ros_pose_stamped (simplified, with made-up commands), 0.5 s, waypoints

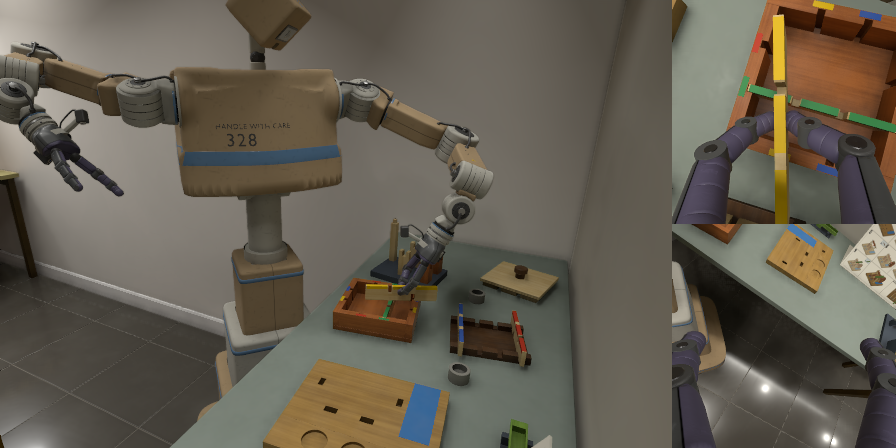R 228 -368 382, 46 58 -67, 89 -33 32, 126, tips 0 -74 146, 0 74 147. L 340 264 106, -12 -50 -86, -94 33 -6, 2, tips 0 7 145, 0 -11 146. Base. Camera 1152 -219 596, -88 34 -33, 35 94 1
right_pose: {position: {x: 0.2283, y: -0.3681, z: 0.3820}, orientation: {x: -0.713, y: -0.574, z: -0.394, w: 0.089}}
right_gripper: {position: 0.1261}
right_thumb: {thumb_x: 0.0000, thumb_y: -0.0744, thumb_z: 0.1461}
right_index: {index_x: 0.0000, index_y: 0.0736, index_z: 0.1467}
left_pose: {position: {x: 0.3404, y: 0.2636, z: 0.1065}, orientation: {x: 0.552, y: -0.789, z: 0.178, w: 0.202}}
left_gripper: {position: 0.0015}
left_thumb: {thumb_x: 0.0000, thumb_y: 0.0071, thumb_z: 0.1449}
left_index: {index_x: 0.0000, index_y: -0.0110, index_z: 0.1459}
base: {forward: 0.0000, left: 0.0000, turn_left: 0.000}

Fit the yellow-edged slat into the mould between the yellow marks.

right_pose: {position: {x: 0.2284, y: -0.3687, z: 0.3818}, orientation: {x: -0.712, y: -0.574, z: -0.394, w: 0.089}}
left_pose: {position: {x: 0.3063, y: 0.2212, z: 0.0951}, orientation: {x: 0.425, y: -0.866, z: 0.146, w: 0.219}}
left_gripper: {position: 0.0000}
left_thumb: {thumb_x: 0.0000, thumb_y: -0.0179, thumb_z: 0.1299}
left_index: {index_x: 0.0000, index_y: 0.0290, index_z: 0.1179}
base: {forward: 0.0001, left: 0.0000, turn_left: -0.001}
